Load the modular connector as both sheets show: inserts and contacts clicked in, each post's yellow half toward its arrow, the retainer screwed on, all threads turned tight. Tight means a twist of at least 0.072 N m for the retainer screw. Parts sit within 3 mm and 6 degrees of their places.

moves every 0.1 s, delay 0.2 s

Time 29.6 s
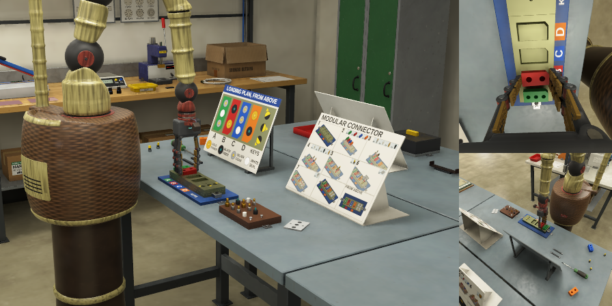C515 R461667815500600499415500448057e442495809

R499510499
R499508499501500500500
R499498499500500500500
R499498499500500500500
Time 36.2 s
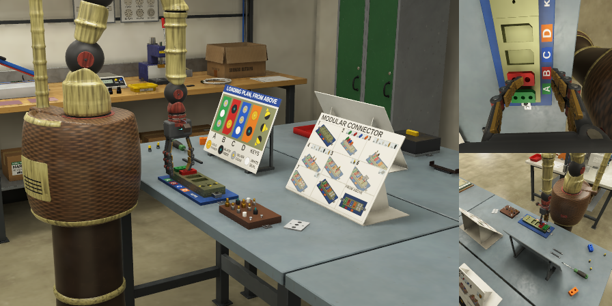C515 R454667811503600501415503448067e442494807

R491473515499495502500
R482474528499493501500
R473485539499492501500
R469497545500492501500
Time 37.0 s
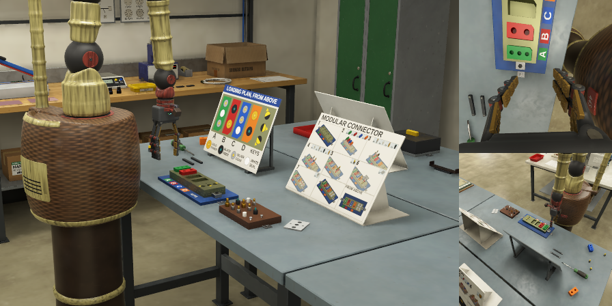C515 R439658832500600498425498434076e425485820

R467503546501491501500
R468504547501490501500
R468504547501490502500
R468503547500491502500
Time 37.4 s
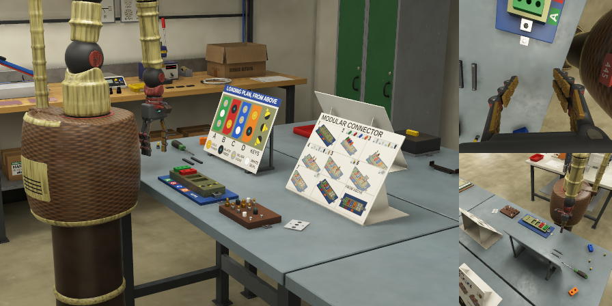C515 R426659852500600497434498425076e415487835

R469503547501491502500
R469503546501491502500
R469503546501491502500
R469502547501492501500
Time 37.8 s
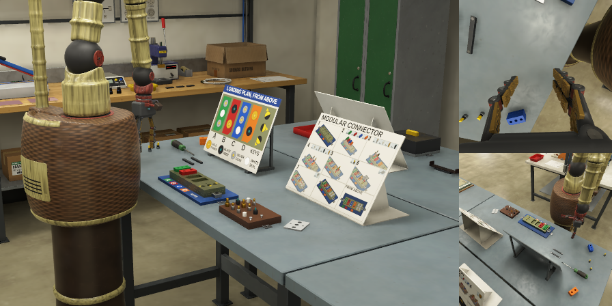C515 R412661872499600496445496417076e404490848

R469503547501492501500
R469503546501492502500
R472503543501494502500
R475502538501495502500
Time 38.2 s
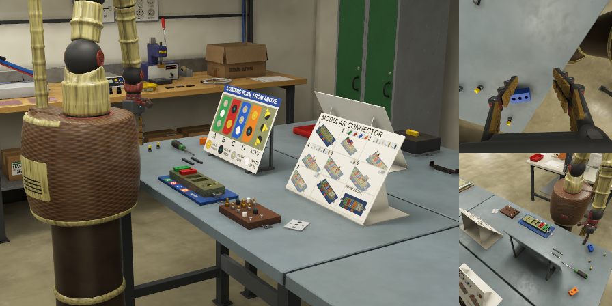C515 R399663891499600496455496411076e394494858

R482501527501496501500
R489500517
R495500506501499501500
hold
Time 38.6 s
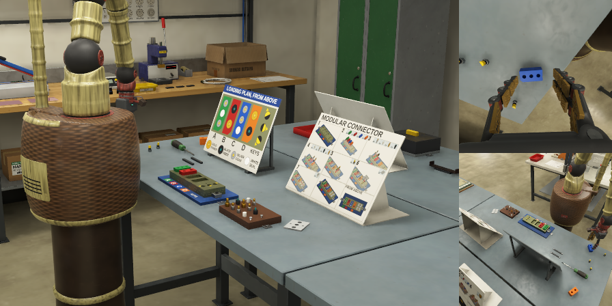C515 R390664905498600496461495408076e387498865

hold
R500498499
hold
R500498499
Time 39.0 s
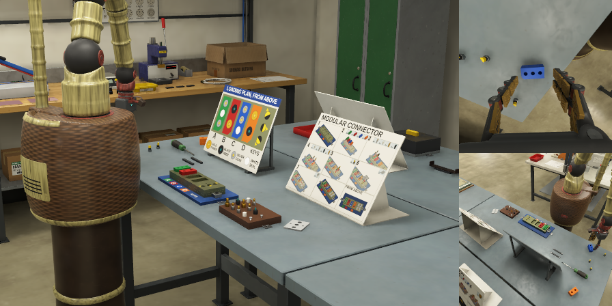C515 R389664906497600496462496408076e387499865

hold
hold
R501502499501500499500
R502507500502499498500
R503514500503499498500
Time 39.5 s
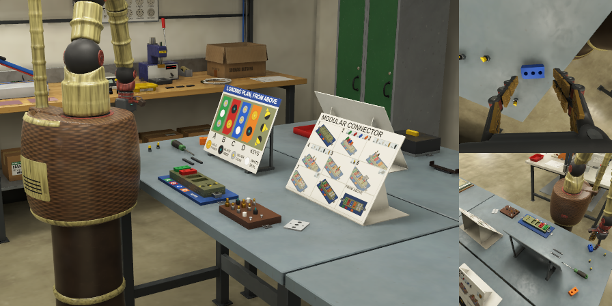C515 R389664906497600497462496408076e387499865

R502517500
R501516499501500499500
R501511499
hold
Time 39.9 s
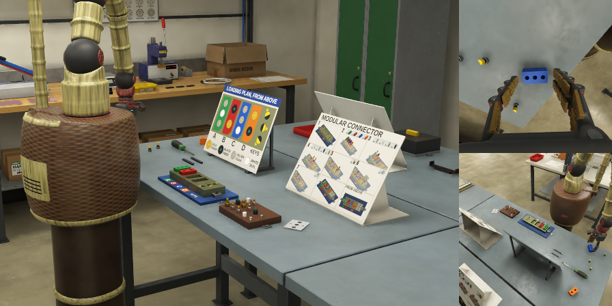C515 R390671907499600499462499407076e387503868

R500500498
hold
hold
R500498499501500500470
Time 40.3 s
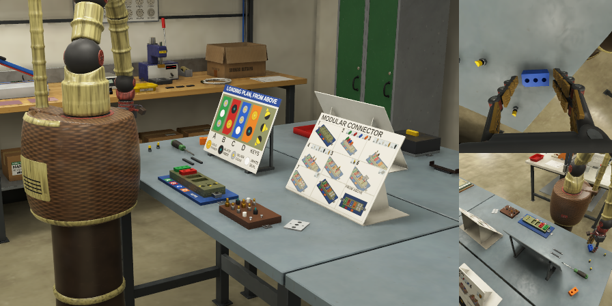C515 R390673907500600499462499407076e387506869

hold
R500498499500500500500
hold
hold
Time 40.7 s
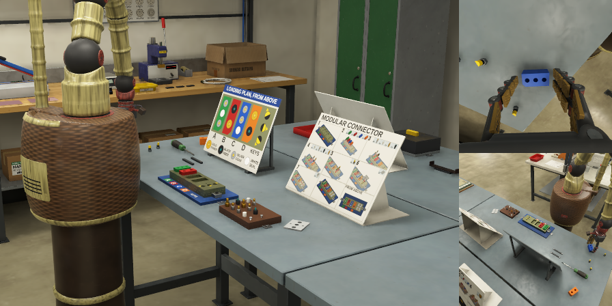C515 R390673907500600500463500407076e387505869

hold
hold
hold
hold
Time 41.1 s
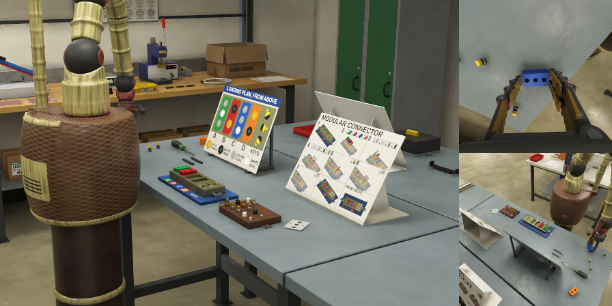C515 R390673907500600500463500407058e387506869

hold
hold
hold
R500496498
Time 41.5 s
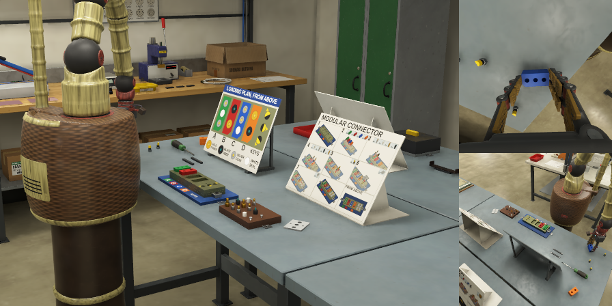C515 R390673907500600500463500407057e387506869

R500494498500501500500
R500487499500504500500
R501481497500509500500
R506472490500515500500
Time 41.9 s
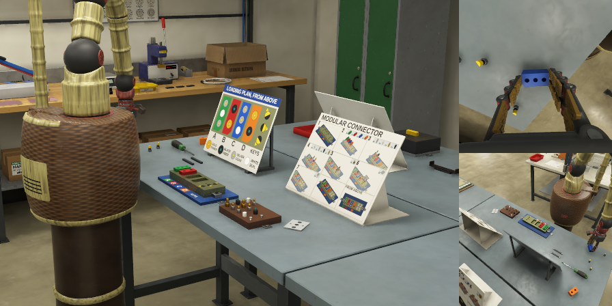C515 R390672907500600500461500408057e387505869

R513469481500520500500
R519475474500528500500
R522486469500535500500
R526493464499538500500
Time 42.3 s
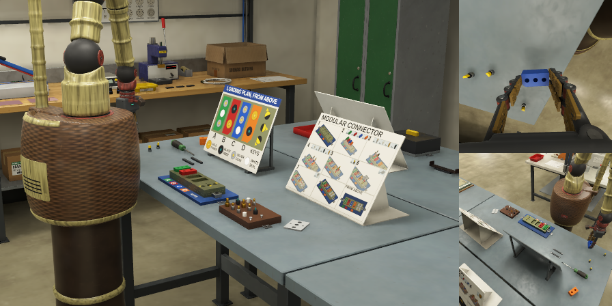C515 R394661902500600500441500419057e388496862

R529494459499538500500
R531495457499538499500
R530494457499539499500
R529494458499539499500
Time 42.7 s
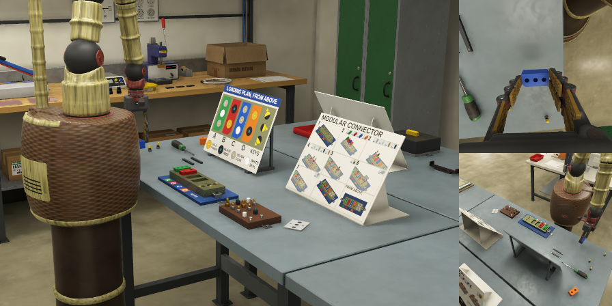C515 R405659888499600500408499462057e395491854

R529494459499539499500
R528494460499538499500
R528494461500538499500
R528495461500539499500
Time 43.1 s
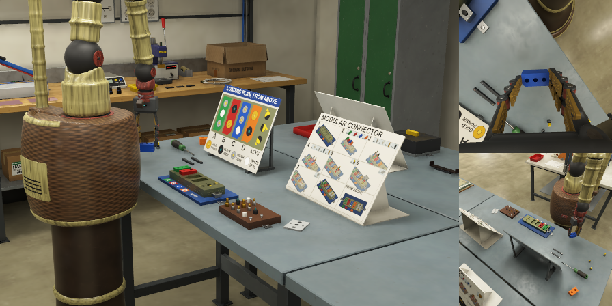C515 R418657871499600500401499517057e404487845

R528494462499539500500
R527494461499539500500
R528494461499538499500
R528495460499538499500
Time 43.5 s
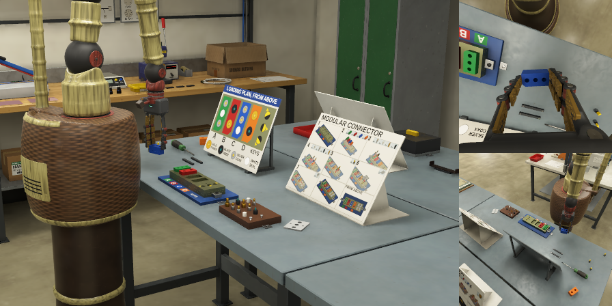C515 R430655856499600501425499567057e412485835

R529495461499538500500
R529495461499539500500
R529494460499539499500
R529494459498539499500
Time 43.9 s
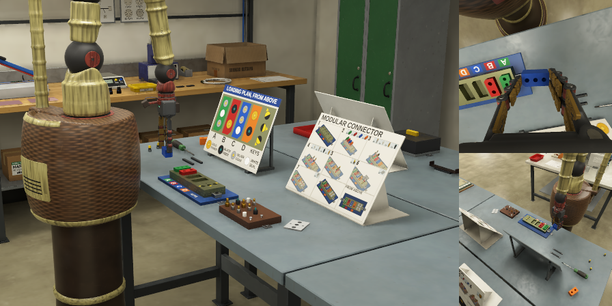C515 R442653840499600501472499596057e420483824

R530494458498538500500
R532494457499538500500
R533494457499538499500
R530495459498538499500
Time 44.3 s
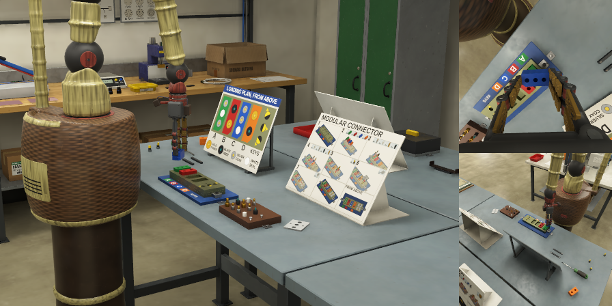C515 R454651824499600501527499596057e427482812

R526499464498536500500
R518514475499531500500
R511527485499524499500
R504528494499516499500
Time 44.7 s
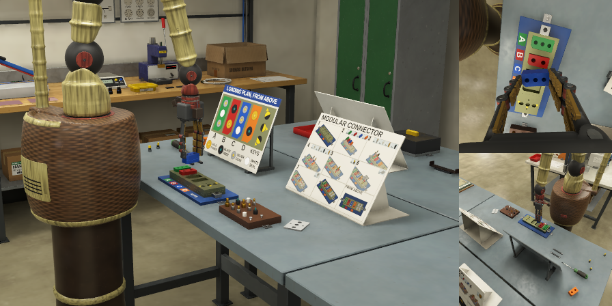C515 R466651808499600501572500569057e432482801

R501518499499509499500
R499508501
hold
hold
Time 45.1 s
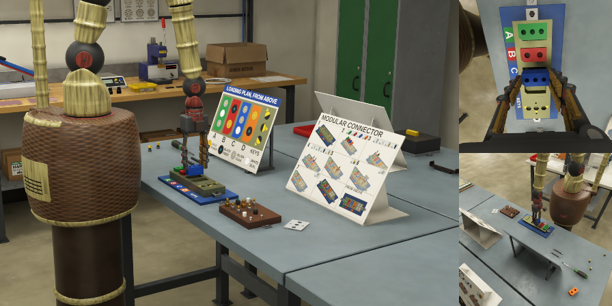C515 R469661805500600500585500552057e441490800

hold
hold
hold
hold
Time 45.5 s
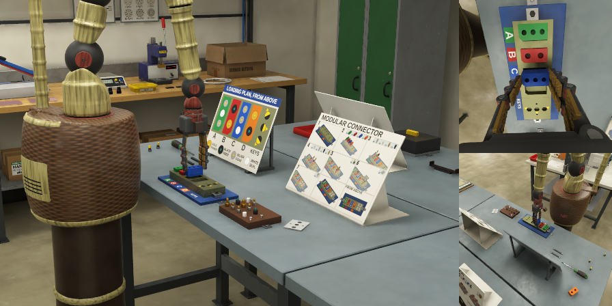C515 R468661805500600500585500553057e442491800

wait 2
R498499500
R498501500
R498503500
R499504500
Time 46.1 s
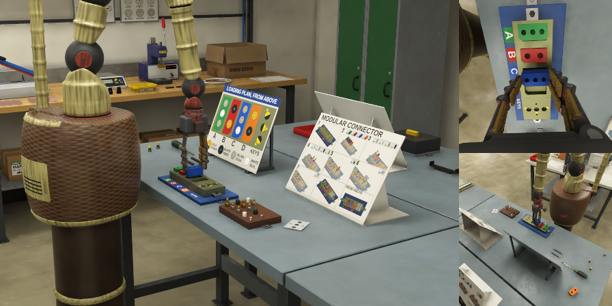C515 R468662805500600500585500553057e442491800

R499504500
R499504500
R499505500
R499507500
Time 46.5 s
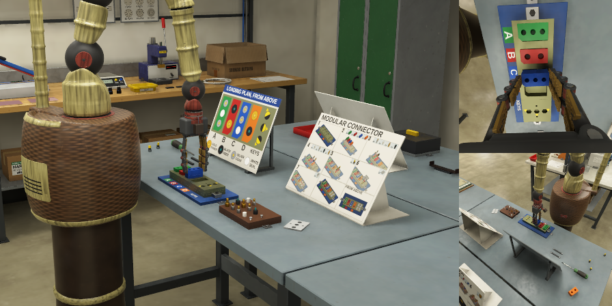C515 R468663805500600500585500553057e443493800

R500508500
R500504500
R499502500
R499503500
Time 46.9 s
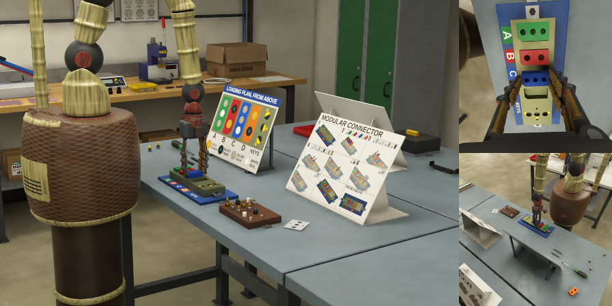C515 R468666806499600500585501553057e445495801

R499503500
R500505500
R500507500
R500509500
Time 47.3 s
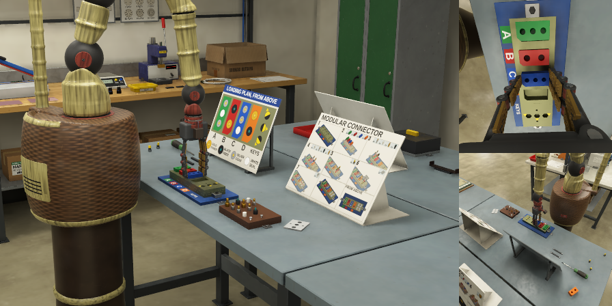C515 R468667805500600500585500553057e446496801

R500509500
R500499500
hold
hold
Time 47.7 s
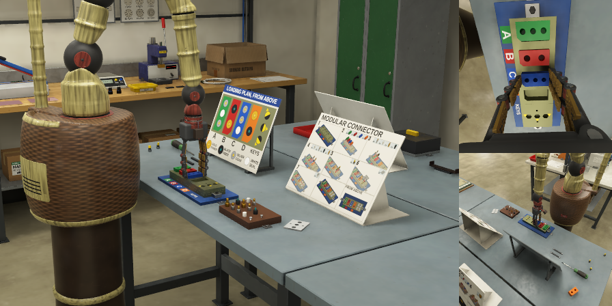C515 R468668805500600500585501553057e447497801

hold
hold
hold
R499498500500500500500
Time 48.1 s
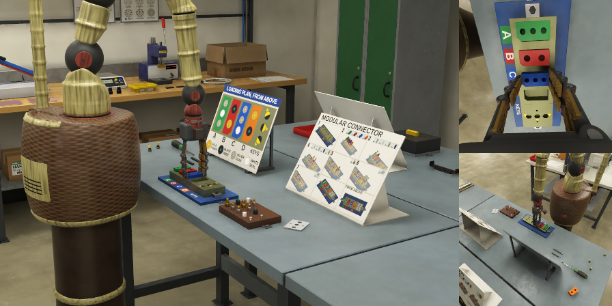C515 R468668805500600500585501553057e446496801

hold
hold
hold
hold
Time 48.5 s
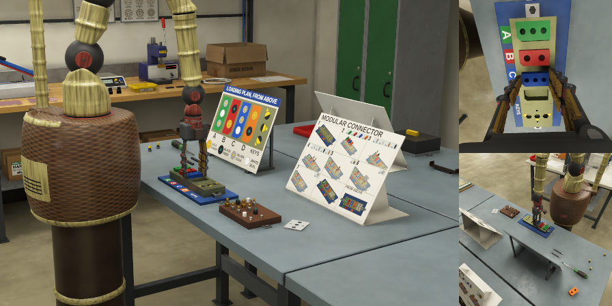C515 R468668805500600500585501553057e446496801

hold
hold
hold
R498498500500500500510
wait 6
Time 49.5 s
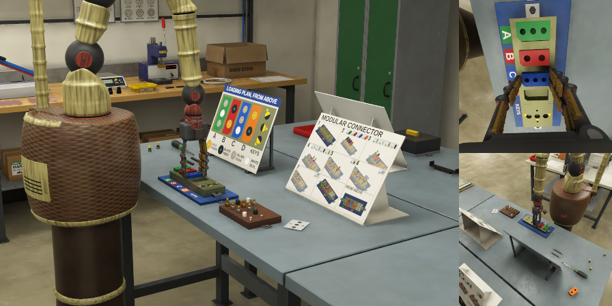C515 R468668805500600500585501553063e446496801

hold
R499499500
hold
R499495500
R500490500501500499509
R500482500
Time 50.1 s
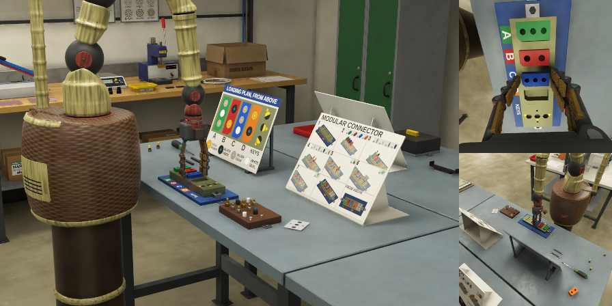C515 R468668806499600499585501553067e446496801

R498476502500501500500
R495473514500502500500
R490474530500503500500
R485483543500503500500
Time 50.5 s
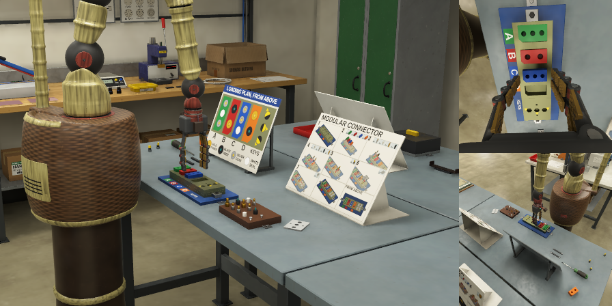C515 R468660806500600500586500552069e442491800

R484494551500503500500
R483502554500503501500
R483503555500504501500
R482502555501504500500
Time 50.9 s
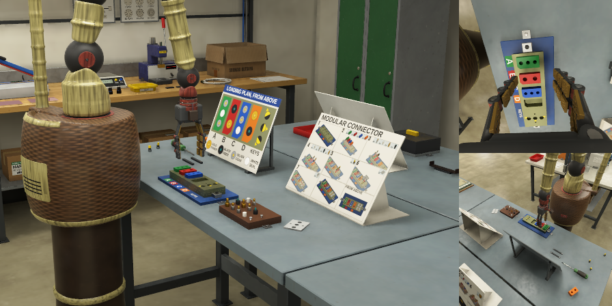C515 R462655824501600499588500548076e434486810

R482502554501503500500
R482502554502503500500
R482503554502504501500
R483503555501504501500
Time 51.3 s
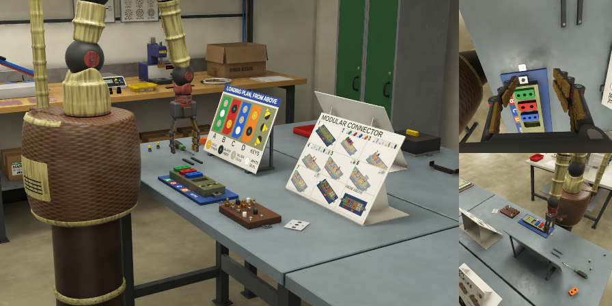C515 R455656847501600499590500544076e429487825

R484502555501504500500
R483502555501504500500
R483503554502504500500
R483503554502504501500
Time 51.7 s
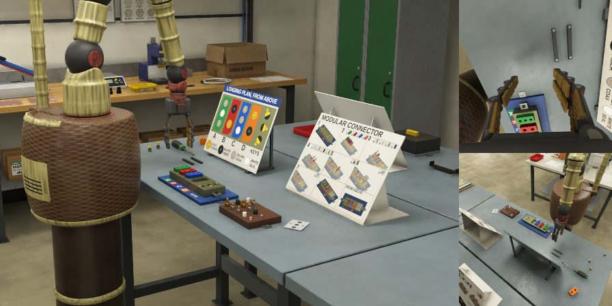C515 R448658870501600499592500538076e423491839

R484502554501504501500
R484502554501504501500
R485502555501504500500
R489503555501504500500
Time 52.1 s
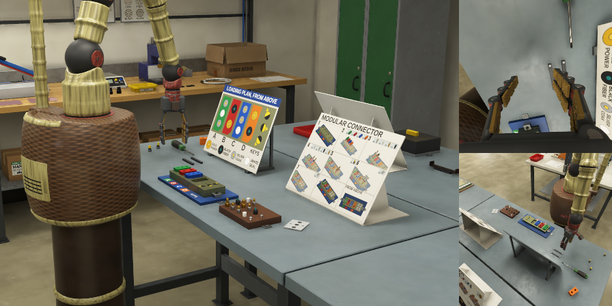C515 R440659893500600499594500533076e417495851

R494502556502505500500
R502502555502505501500
R510502554501504500500
R519502552501503500500
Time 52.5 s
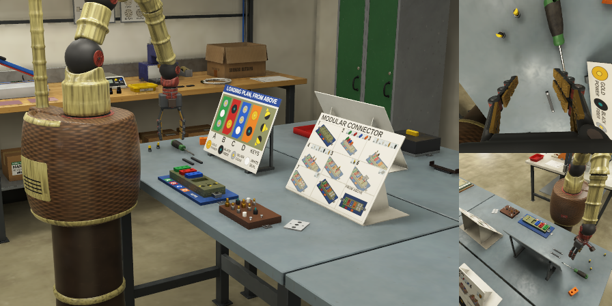C515 R436661916500600499596500527076e412502863

R525502550501503500500
R532501545502503500500
R537501541502503500500
R541500539501503500500
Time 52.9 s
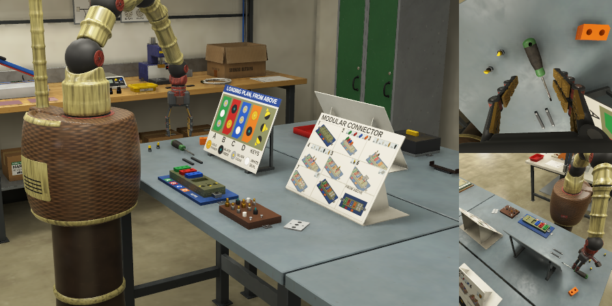C515 R444662938500600499597500522076e415513872

R542500538501503499500
R540501535501503499500
R536501531501503499500
R527500523
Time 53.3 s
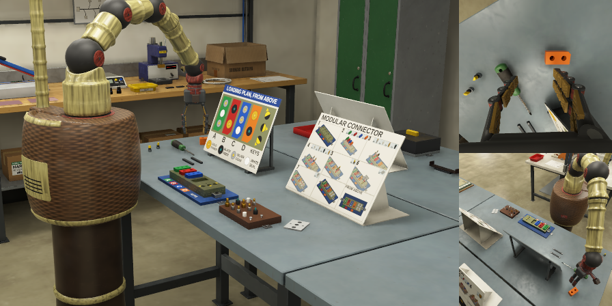C515 R460663955500600499598501518076e423527879

R518499515502501499500
R509498507
R503497501
hold
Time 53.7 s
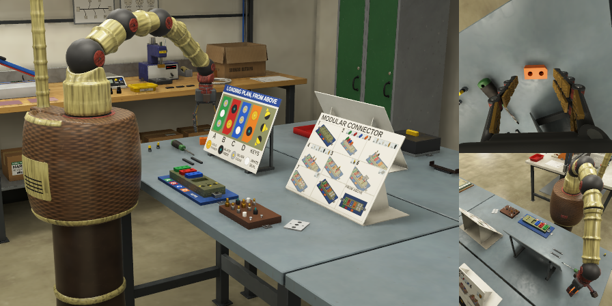C515 R471664964500600499599500516076e428540883

hold
hold
hold
hold
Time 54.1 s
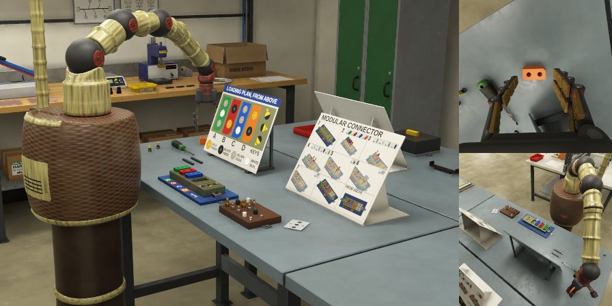C515 R471664965500600500599500516076e428541883

R500498496
hold
hold
hold
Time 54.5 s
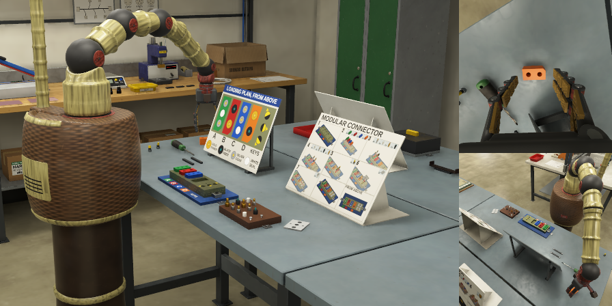C515 R471664964500600500599500516076e428541883

R499502498
R498507498
R497514498500501500500
R498517498
R499516498
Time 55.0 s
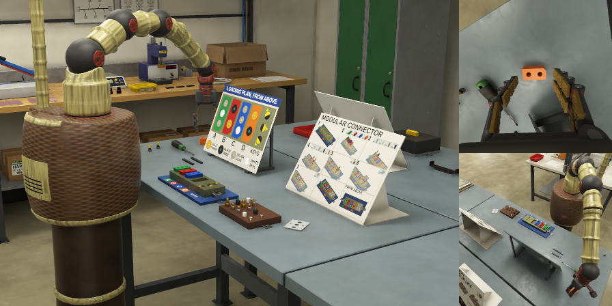C515 R471666964500600500599500516076e428542883

R500511498
R500504499
hold
hold
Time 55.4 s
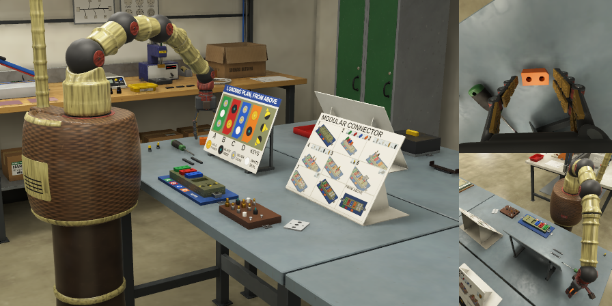C515 R470673964500600500599500515076e428547884

R499498497500500500470
hold
R500498498
hold
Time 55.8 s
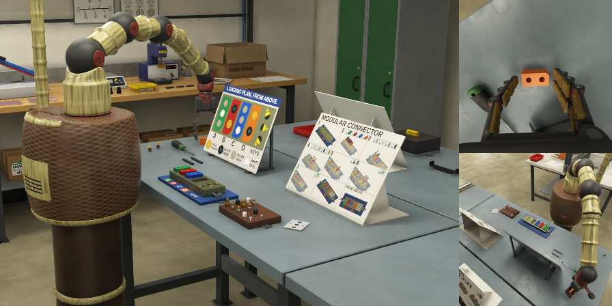C515 R470673964500600500599500515076e428547884

hold
hold
hold
hold
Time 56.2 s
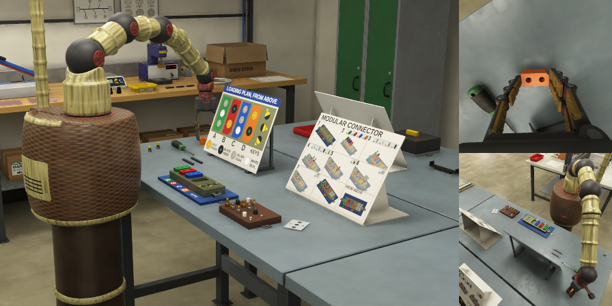C515 R470673964500600500599500515058e428547884

hold
hold
hold
hold
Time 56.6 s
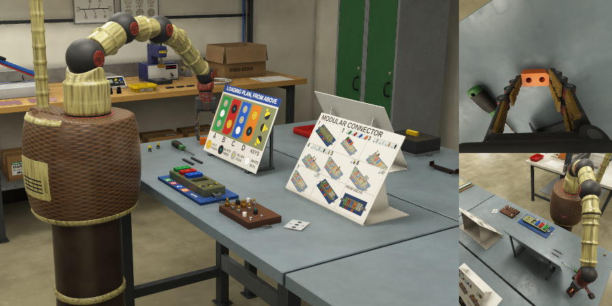C515 R470673964500600500599500515057e428547884

hold
hold
R499497498
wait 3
R500496498
R500493498
R500486498500497500500
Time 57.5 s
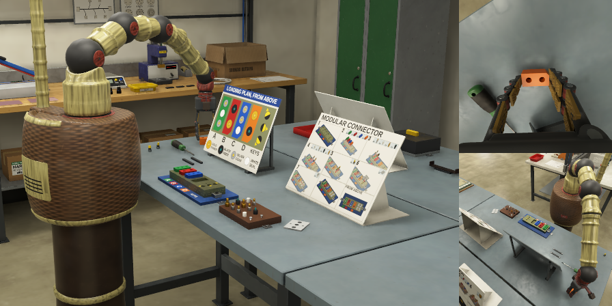C515 R470673964500600500599500515057e428547884

R499477498500493500500
R498463494500487500500
R494456486500481500500
R488462472500474501500
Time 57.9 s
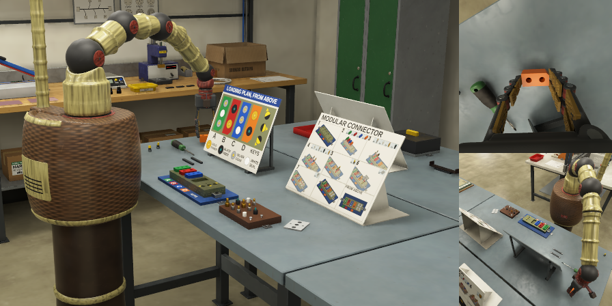C515 R470669964500600500598500519057e428543883

R481475457499470501500
R477488448499469501500
R476493446499471500500
R477497444499472501500
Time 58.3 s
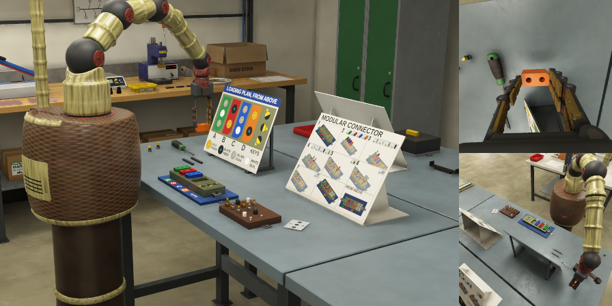C515 R466655954500600501586499551057e425524877

R480497443499473501500
R486496441499474501500
R490496441499475501500
R494497443499470501500
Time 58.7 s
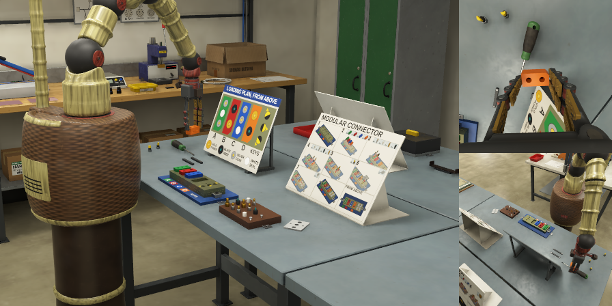C515 R457654932501600501558499581057e421508866

R498497447499465500500
R502497446499462500500
R506496443499462500500
R508497440499464500500
